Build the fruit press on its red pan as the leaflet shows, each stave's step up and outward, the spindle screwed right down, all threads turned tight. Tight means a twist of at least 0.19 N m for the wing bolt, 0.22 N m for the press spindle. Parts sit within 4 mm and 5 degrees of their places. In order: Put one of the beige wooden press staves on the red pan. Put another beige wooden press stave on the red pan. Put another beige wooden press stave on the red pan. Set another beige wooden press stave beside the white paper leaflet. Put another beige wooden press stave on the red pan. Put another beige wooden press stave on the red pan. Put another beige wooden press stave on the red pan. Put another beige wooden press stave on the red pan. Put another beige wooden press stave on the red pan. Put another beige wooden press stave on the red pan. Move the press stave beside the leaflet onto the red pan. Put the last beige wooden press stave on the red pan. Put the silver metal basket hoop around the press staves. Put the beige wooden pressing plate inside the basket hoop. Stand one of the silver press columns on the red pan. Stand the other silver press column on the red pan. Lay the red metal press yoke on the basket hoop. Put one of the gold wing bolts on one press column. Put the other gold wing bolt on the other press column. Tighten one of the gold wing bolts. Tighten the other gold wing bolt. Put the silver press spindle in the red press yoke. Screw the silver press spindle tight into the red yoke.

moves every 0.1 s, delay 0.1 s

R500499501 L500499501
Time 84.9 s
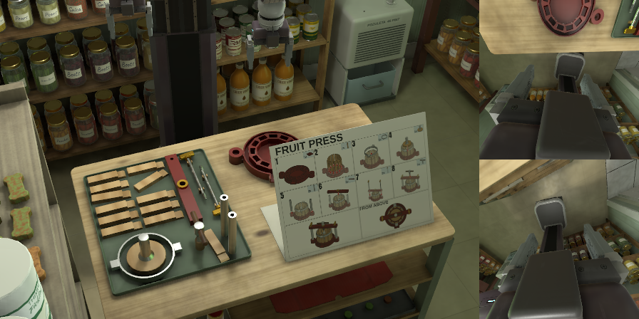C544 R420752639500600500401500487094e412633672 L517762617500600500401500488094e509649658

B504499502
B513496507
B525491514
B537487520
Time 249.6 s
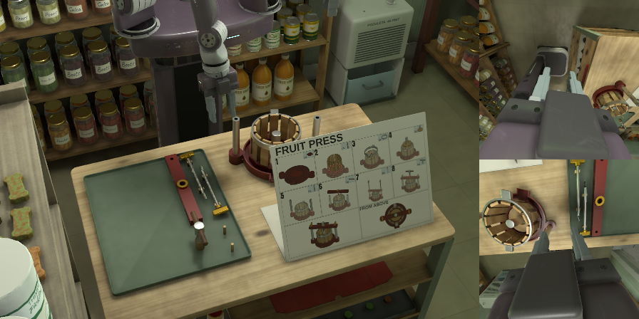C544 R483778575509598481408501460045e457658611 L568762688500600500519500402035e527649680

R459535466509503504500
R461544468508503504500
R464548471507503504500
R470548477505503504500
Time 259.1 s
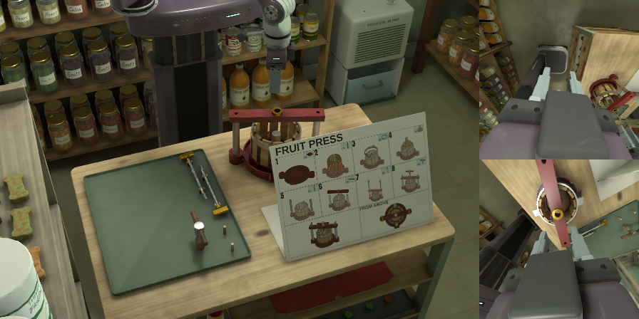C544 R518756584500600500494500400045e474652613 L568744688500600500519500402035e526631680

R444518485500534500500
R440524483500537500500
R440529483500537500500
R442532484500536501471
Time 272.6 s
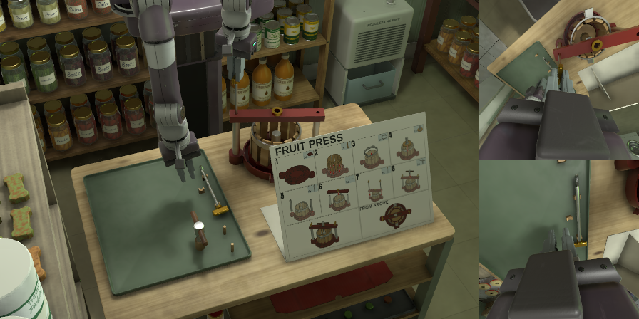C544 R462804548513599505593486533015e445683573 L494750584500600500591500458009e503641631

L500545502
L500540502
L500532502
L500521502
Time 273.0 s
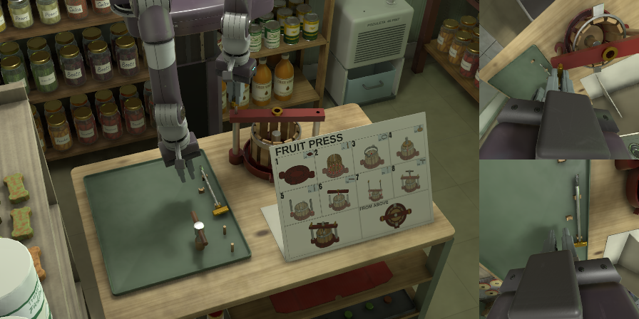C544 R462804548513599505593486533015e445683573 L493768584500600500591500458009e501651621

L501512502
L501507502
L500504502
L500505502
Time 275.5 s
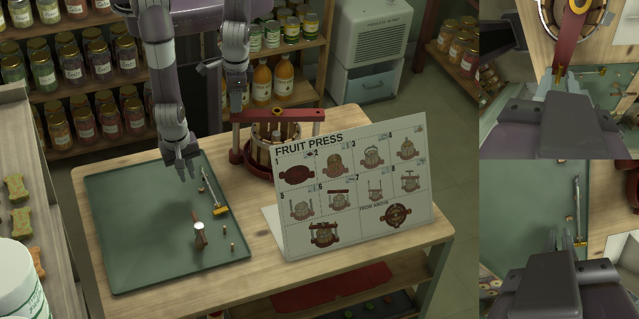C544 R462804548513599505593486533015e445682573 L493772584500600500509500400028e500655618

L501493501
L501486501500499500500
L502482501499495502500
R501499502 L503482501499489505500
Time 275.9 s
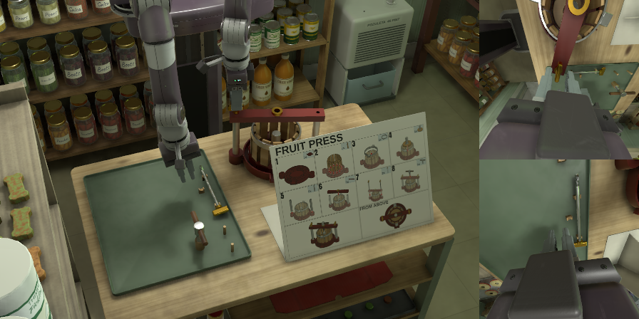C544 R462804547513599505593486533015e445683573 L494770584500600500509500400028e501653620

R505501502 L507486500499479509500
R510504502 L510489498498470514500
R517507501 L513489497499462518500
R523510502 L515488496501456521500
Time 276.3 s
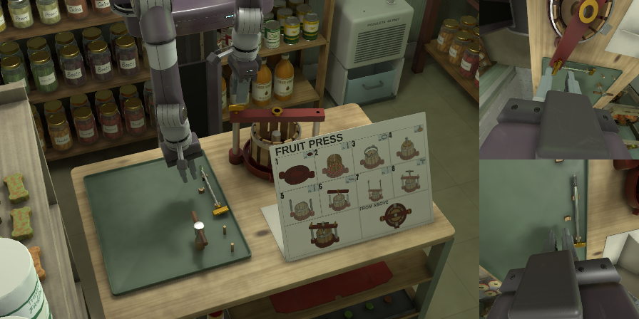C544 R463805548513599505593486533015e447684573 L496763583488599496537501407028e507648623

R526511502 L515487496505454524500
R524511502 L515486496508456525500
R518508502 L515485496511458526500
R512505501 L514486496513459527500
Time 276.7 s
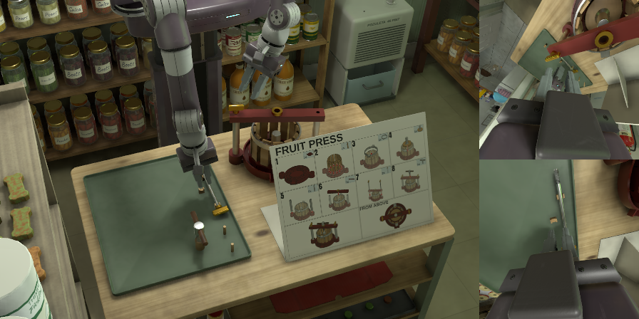C544 R474810548513599505593486533015e453690574 L502758581461591486582527449028e520647626

L513487496514464526500
R501500501 L511488497514470524500
L508491498511479518500
L505494499507488511500
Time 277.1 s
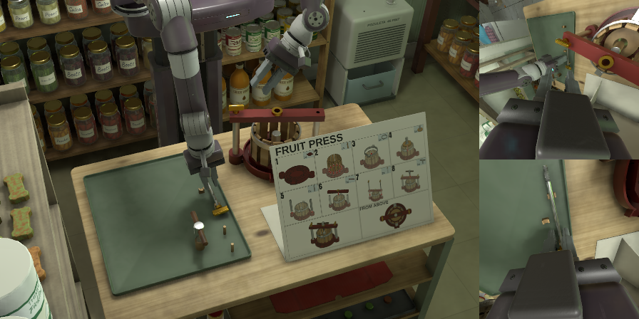C544 R477812548513599505593486533015e455692574 L508753579439576476577563504028e532650626

L502496500504494505500
hold
hold
hold
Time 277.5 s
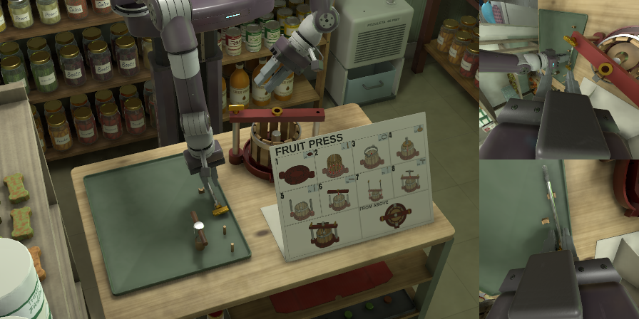C544 R477812548513599505593486533015e455692574 L510751578434571474569570518028e535651626

hold
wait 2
R500505500
R500511500501501500500
R501514500
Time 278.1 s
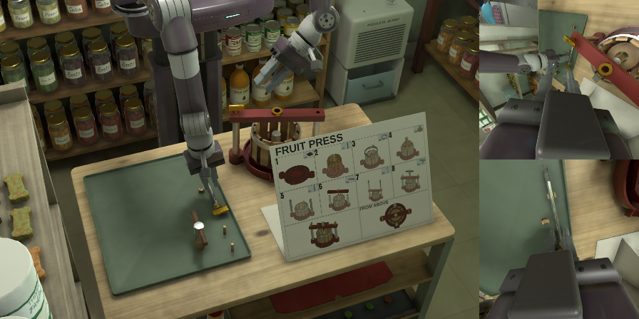C544 R477813548513599505593486533015e456692574 L510751578435571474569570518028e535651626

R501514500
R501512501
R501510501
hold
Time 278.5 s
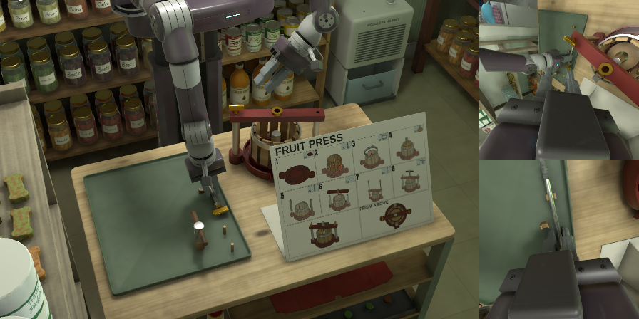C544 R477819548513599506594486532015e456699574 L510751578435571474569570518028e535651626

R500501501499500500485
hold
hold
R499499501
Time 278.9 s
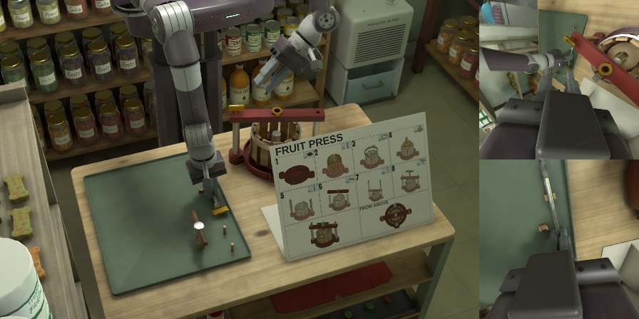C544 R478820548513599505594486532007e456700574 L510751578435571474569570518028e535651626

R499498501
R499492501 L500500501502498501500
R499484501500500499500 L500499502504495502500
R500473502500498499500 L500499502507492503500
R501466504500495498500 L500499502509490504500
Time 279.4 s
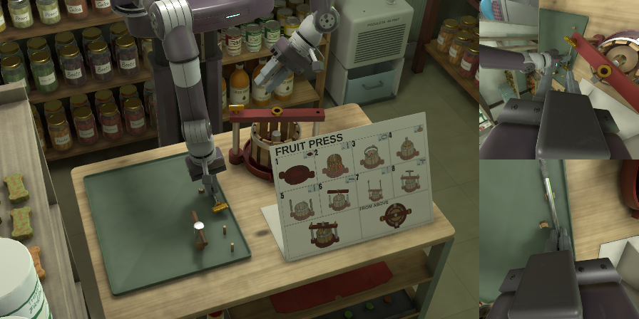C544 R478816548514599505594485532007e456697574 L510751578434571474567571524028e535651626

R503467507499489495500 L500499502508491503500
R506472511499481491500 L500499501506494502500
R509473516497472487500 L499499501503497501500
R512470521495464482500
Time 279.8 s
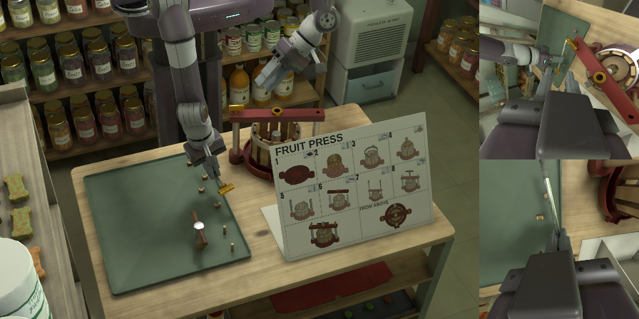C544 R480803551522597507583478552007e454685576 L510751579434571474560570539028e535651626

R514466524491459478500
R516463525488457476500
R516461526484457475500
R516462526482459474500
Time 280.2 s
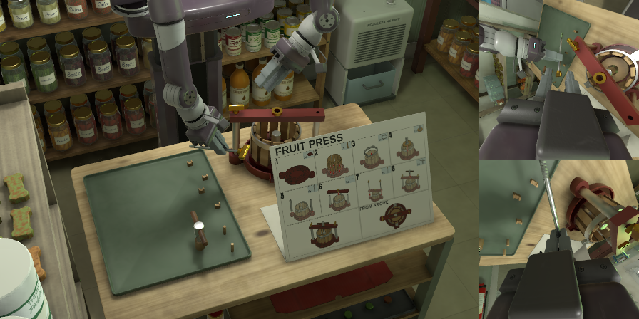C544 R486788560545588513530472591007e450674579 L510751579434571474560570539028e535651626

R514465523481464475500e491485505 Le500501500
R512469521482470478500
R509477515486478484500
R506485510491486489500
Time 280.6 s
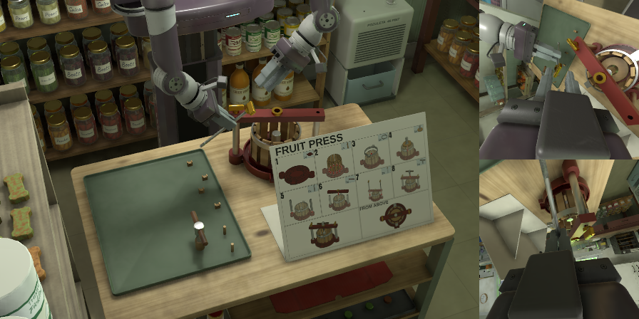C544 R492775569565574517477497597007e446667582 L510751579434571474560570539028e535651626

R503492506496493494500
hold
hold
hold
hold
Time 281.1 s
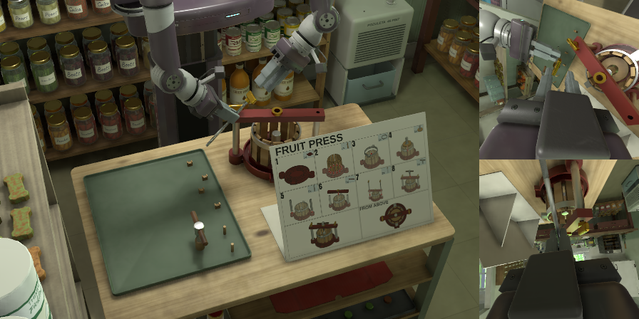C544 R493772571568570520468505595007e445666583 L510751579434571474560570539028e535651626

L496503498497504499500
L492506495493508497500
L488509492491510496500
L487511492491510496500
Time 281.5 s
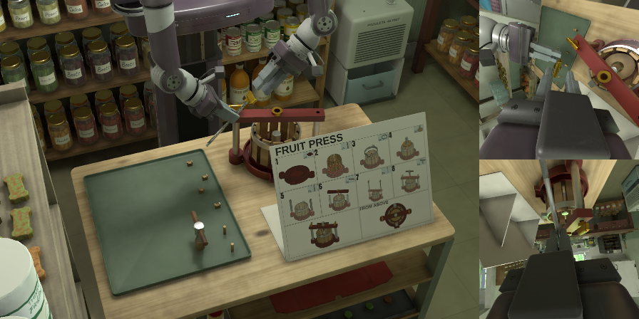C544 R493772571568570520468505595007e445666583 L508753577434571474564570530028e534652624

L488510494494506498500
L491508497
L495504499499500500500
L498501501500500500472
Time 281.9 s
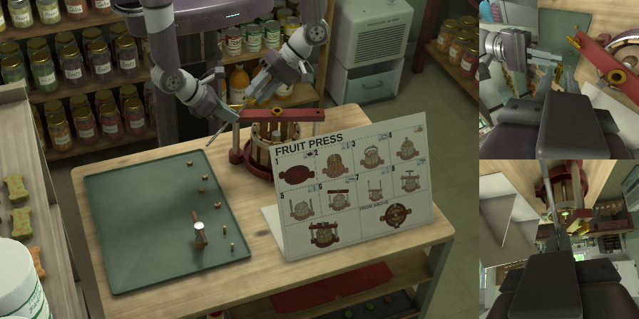C544 R493772571568570520468505595007e445666583 L504758574434571475568571520028e532656621

hold
hold
hold
R499499501500500500517
hold
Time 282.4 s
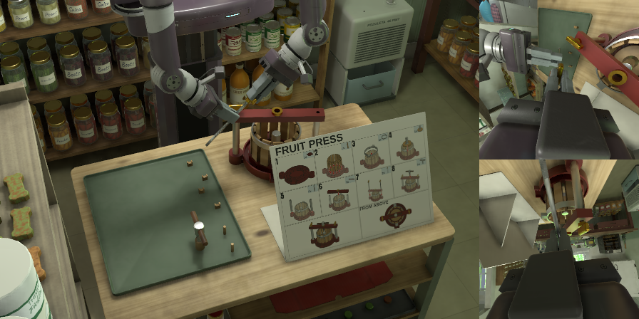C544 R493772571568570520468505595007e445666583 L504758574434571475568571520009e532656620

hold
hold
R499498501
R495494500
R489489499499499500510 L500498502
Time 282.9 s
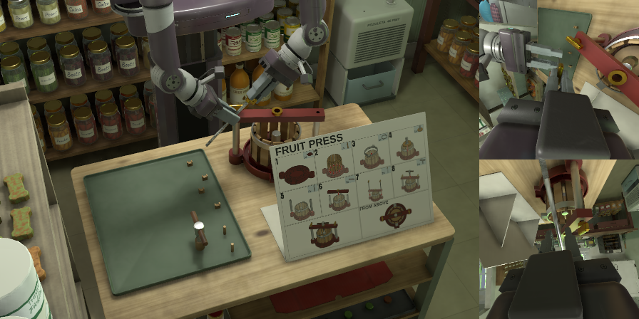C544 R493772571568570520468504595024e445665583 L504758574434571475568570520009e532656620

R485487499494494500500 L503494503499500499500
R483488500488487501500 L508488504500500498500
R483493503480478502500 L514477505501501495500
R483498505472470503500 L519468506502502492500
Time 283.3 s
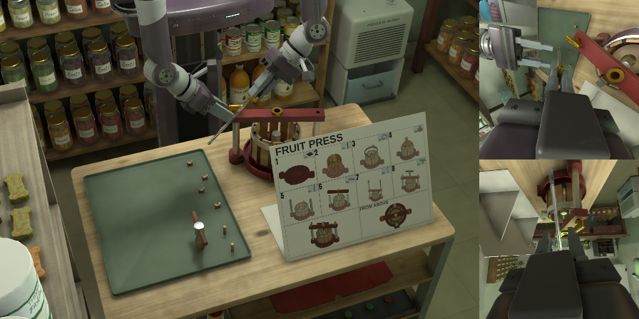C544 R487767570566572520459513590034e441661585 L505756575435572474569569520009e532654622

R482500507468462504500 L527460507503502488500
R481500507467458505500 L534456509505503484500
R480499507469455506500 L541457511506504480500
R480499507471453507500 L546462511507505477500
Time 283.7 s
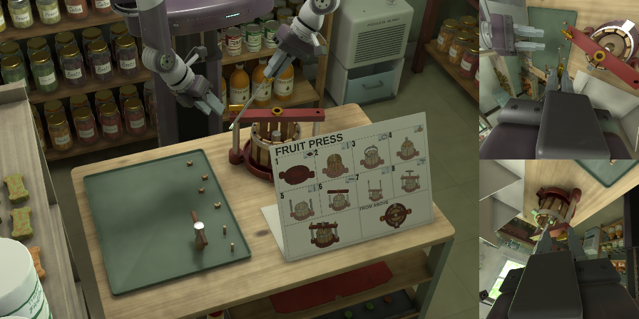C544 R480767572553584516421541545034e440655590 L516740578448583480580556520009e530641633

R480500507474452507500 L550472511508505476500
R480500507476451508500 L551482511509505475500
R480500507478449509500 L546495511508504478500
R479499507481448509500 L538504509506504481500
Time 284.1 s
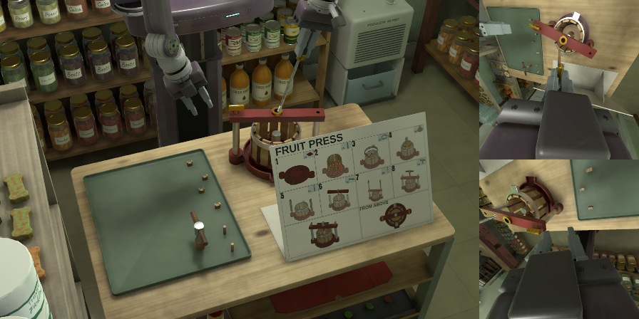C544 R471767575534593511413536467034e441650597 L537728582478597492595523518009e528635640

R479498508484448510500 L527508507505503486500
R479498508486448511500 L517508505503502491500
R481499506489451511500 L508505503502501495500
R483499505492456510500 L502501502
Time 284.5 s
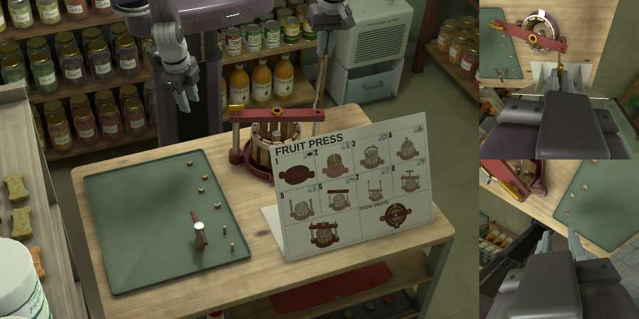C544 R463766577514599505460510409034e442646602 L550731585498600499599502515009e528636639

R487499504495467508500
R491499504497479506500
R495499502499490503500
hold
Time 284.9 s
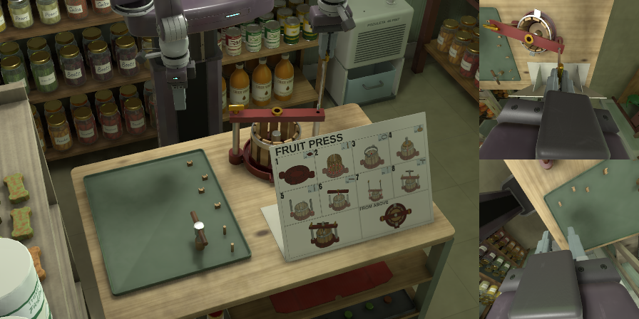C544 R457766579501600500509500400034e443644605 L550731585500600500599500515009e528636638

hold
hold
hold
L498500501499500499500
L498501500
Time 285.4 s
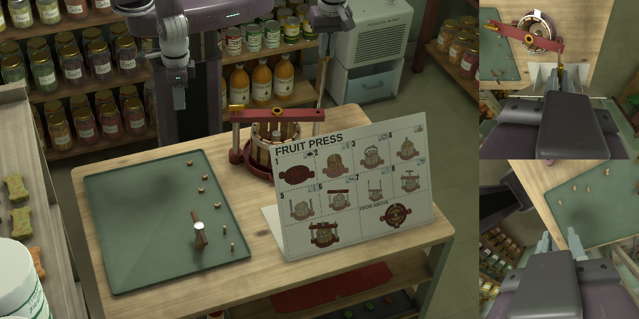C544 R457766579501600501512501401034e443644605 L550731585500600500599500515009e528636638

L498502500
L499503501499500500500
L499506501
L499509501
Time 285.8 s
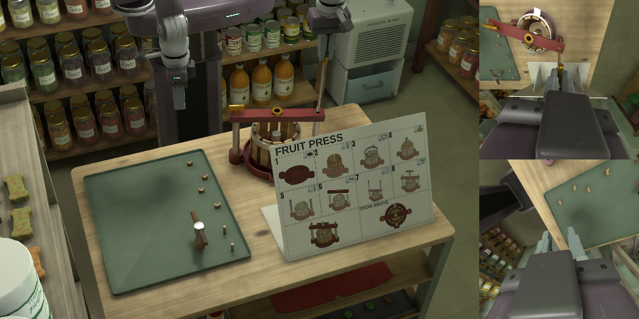C544 R457766579501600501512501401034e443644605 L550733584501600499599500515009e528636638

L499506501
hold
L499499502
hold
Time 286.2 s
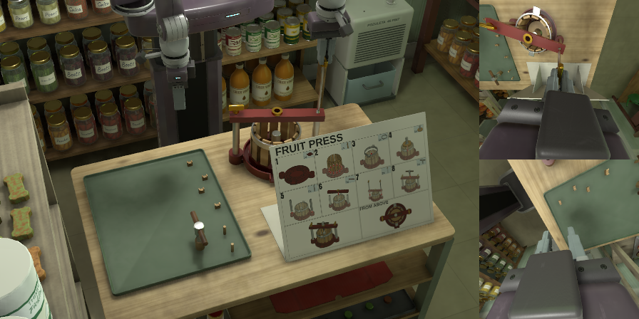C544 R457766579501600501512501401034e443644605 L550735584500600499599500515009e529637637

hold
L500502501
L501504502
L500505502
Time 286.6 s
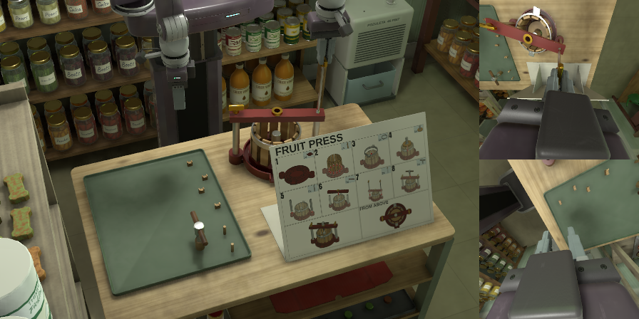C544 R457766579501600501512500401034e443644605 L550736585500600499599500515009e529637637

L499504501
L499506501
L499508501
L500506501
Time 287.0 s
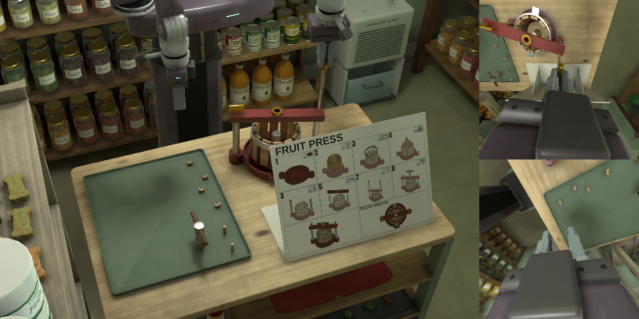C544 R457766579501600501512501401034e443644605 L550739585500600499599500515009e529638636

hold
hold
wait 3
L498498501
hold
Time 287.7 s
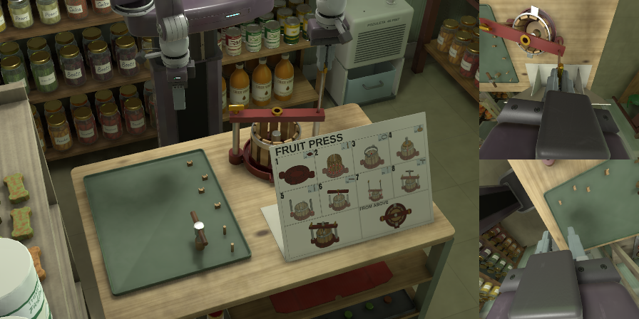C544 R457766579501600501512500401034e443644605 L550741585500600499599500515009e530639635

hold
hold
R506499503 L500506501
R515500504 L500516501
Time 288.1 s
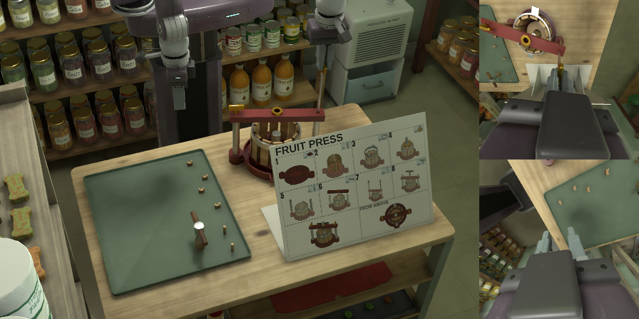C544 R457766579501600501512501401034e443644605 L550741585501600499599500515009e529639635

R526500505 L500528501
R537500507500501500500 L500537500
R548501509 L499544501
R554501510500501500500 L499545501
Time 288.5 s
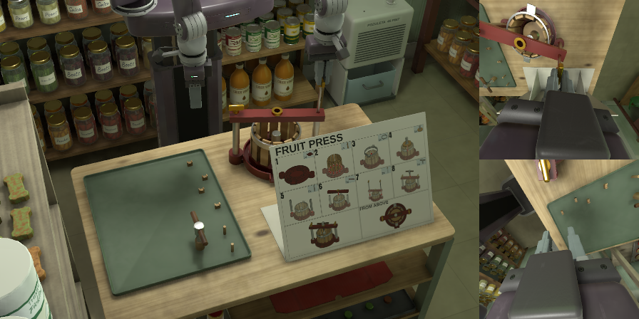C544 R470766581500600500511500401034e450646606 L550754584500600499599500515009e532644629

R550501510 L499539502
R543500509500501499500 L499531502
R530500507 L499520502
R518500505 L498512502
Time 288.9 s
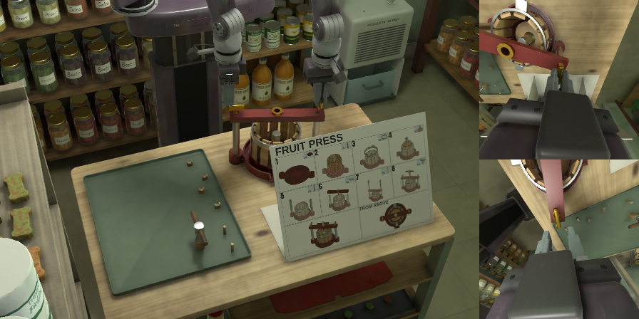C544 R491767584499600500510500400034e462649609 L550770584500600499599500515009e535654621

R508499503 L498507501
L498505501
L499503501
L499502501
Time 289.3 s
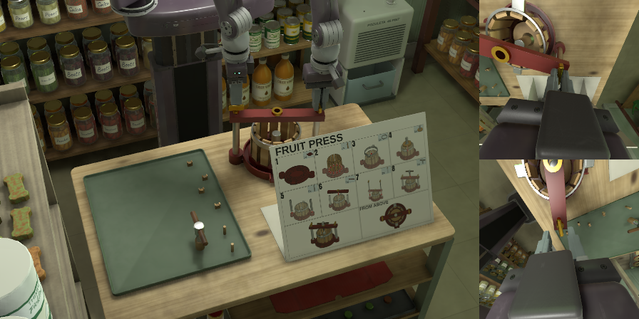C544 R494767585500600500509500400034e465651610 L550774584500600499599500515009e536657619

L499503501
hold
hold
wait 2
R499500499
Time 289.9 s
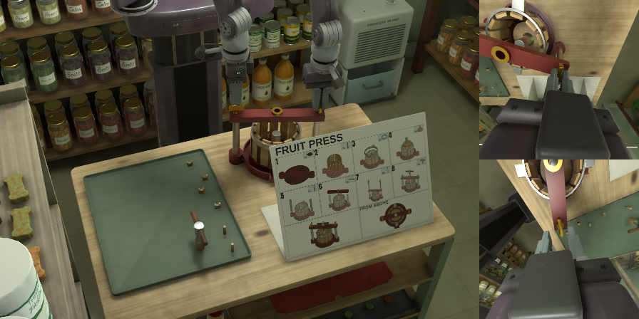C544 R494767585500600500509500400034e465651610 L550774584500600499599500515009e536658619

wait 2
R500499500
hold
L499503501500503500500
L499502501500519500500
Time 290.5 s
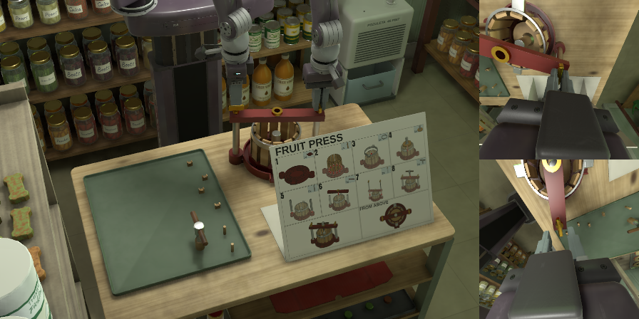C544 R494767585500600500509500400034e465651610 L550774584500600499599500515009e536658619

L498502500500537499500
L498502500500546499500
L499502500500547500500
L499502500500548500500
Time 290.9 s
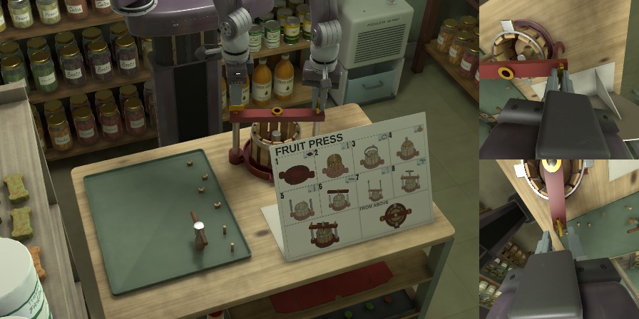C544 R494767585500600500509500400034e465651610 L550774584501600498596499471009e535658619

L499501500500545500500
L500498500500528500500
L500495500500511499500
hold
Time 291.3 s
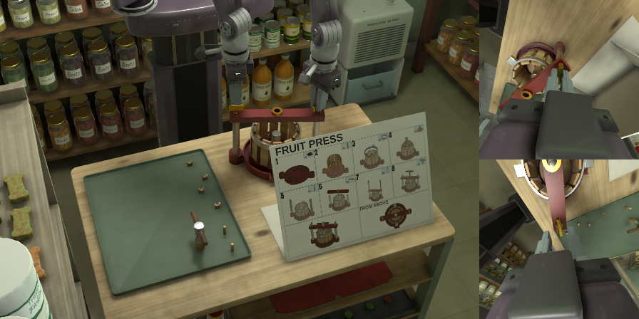C544 R494767584500600500509500400034e465651610 L549774585500600499564499423009e536658619

hold
hold
hold
R498504501500501500500 L500497499
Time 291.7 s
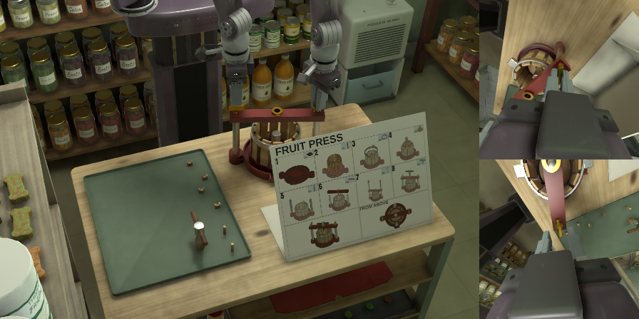C544 R494767584500600500509500400034e464651610 L549774585500600499562499422009e535657620

R498509501500502500500 L500498499
R499512501 L500499499
R500513501
R500512500
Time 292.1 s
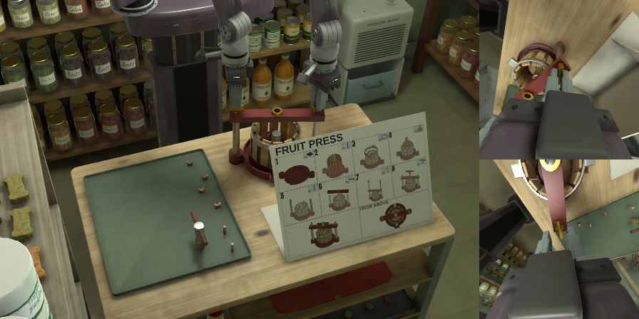C544 R494770585500600500508500400034e466653609 L549774585500600499562499422009e535657619

R499509500
hold
R499501501500501500466
hold
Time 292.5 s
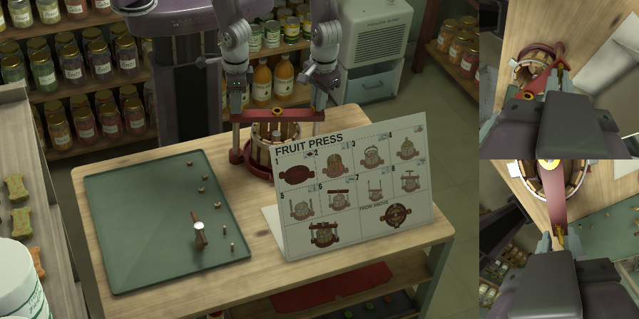C544 R494775585500600500508500400034e467656607 L549774585500600499562499422009e535657619

hold
hold
R499499501500502500500 L500499500500504500500
R499499501500518500500 L500499500500524499500
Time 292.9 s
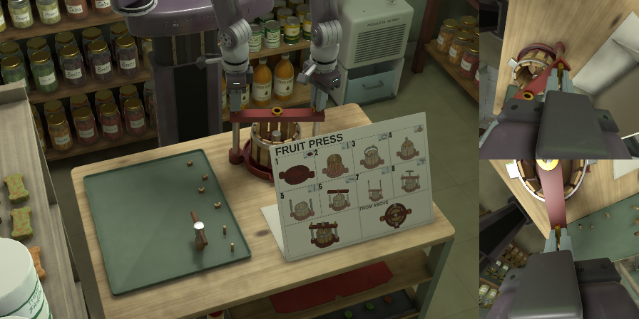C544 R494775585500600500507500400009e467656607 L549774585500600499562499422009e535657619

R499499501500535500500 L500499500499545499500
R499499501500543500500 L501499499499556499500
R499499501500545500500 L501499499500558499500
R499499500500545500500 L501499498500559499500
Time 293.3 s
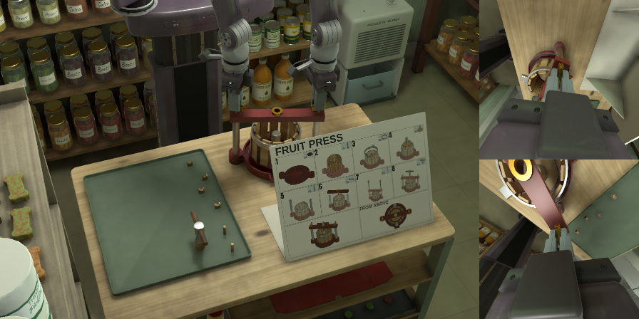C544 R494775585500600500465500406009e468656607 L549774585500600499513499401009e535657619

R499499500500545500500 L501499498499559499500
R499499500500545500500 L501499497499559499500
R499499500500544500500 L501499497499559499500
R499499500500545500500 L500499496499559499500
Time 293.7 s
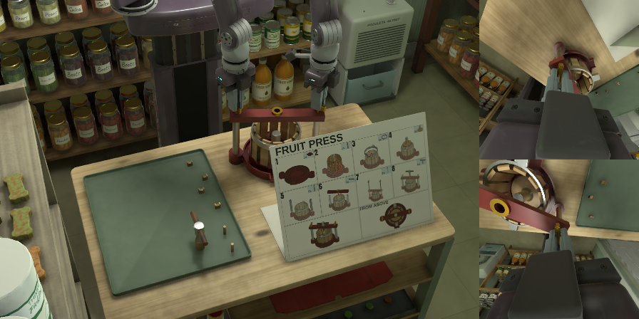C544 R494775585500600500415500448009e468656607 L549774586500600500433500425009e535658619

R499499500500545499500 L500499496499559499500
R498499500500545499500 L500499496499559499500
R498499500500545500500 L499499495499559499500
R498499500501545500500 L498499495499558499500
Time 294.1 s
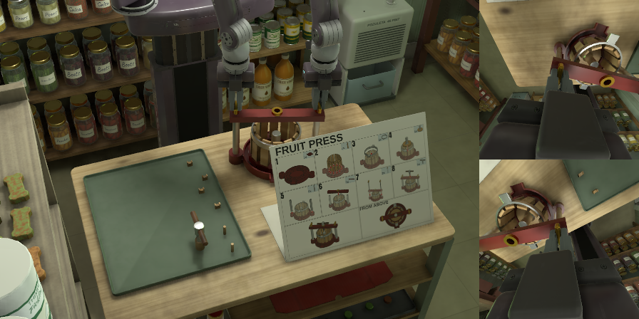C544 R494775585500600500401500511009e468656607 L550774586500600500400500502009e536658620

R498499500501545499500 L498499495499559500500
R498500500500544499500 L497499496499559500500
R497500500500545500500 L497499496498559500500
R497500500501545500500 L496499496498558500500
